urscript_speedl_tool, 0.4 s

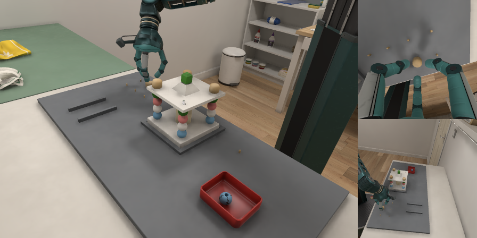R -87 366 819, 0 100 1, 15 -1 99, 39, tips 0 -27 152, 24 14 153, -24 14 153. Base. Camera 429, 3 56 83, 100 -5 0

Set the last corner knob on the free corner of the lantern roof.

speedl(in_tool([0.001, -0.001, 0.009, 0.02, -0.01, -0.02]), a=5)
rq_move(188)
set_thumb([0.000, 0.000, 0.000])
set_index([0.000, 0.000, 0.000])
set_middle([0.000, 0.000, 0.000])
set_base([0.000, 0.000, 0.000])
